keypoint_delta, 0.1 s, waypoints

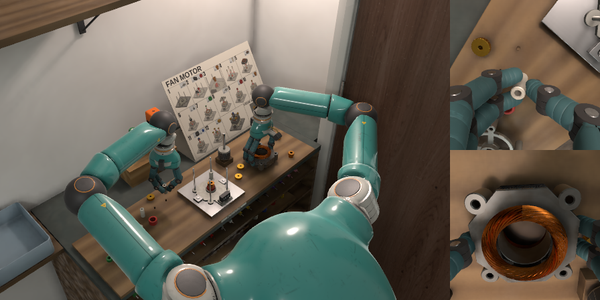R 113 998 1179, 1 100 0, -72 1 -70, 85, tips 0 -52 145, 12 51 147, -12 51 147. L -185 950 972, -5 100 0, 99 5 -16, 0, tips 0 8 146, 12 -10 147, -12 -9 147. Base. Camera 1046, -1 64 77, 100 1 0

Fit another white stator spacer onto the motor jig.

R500500500489500490511500511t500541492i500466496m500466496 L541479507496500503505500502t500492497i500506498m500507497 B500500500
